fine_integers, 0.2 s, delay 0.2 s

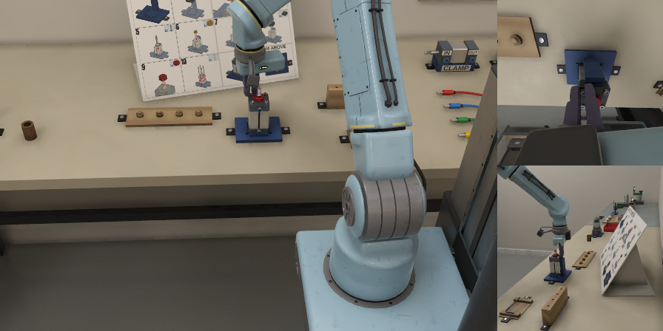R 257 -471 109, 0 -1 -100, -97 -25 0, 7. Camera 323 706 901, -4 -75 -66, -100 5 1
25749,-47117,10862,24777,-19279,92,673

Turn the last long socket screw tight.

25977,-46787,10875,28146,-13897,86,2173
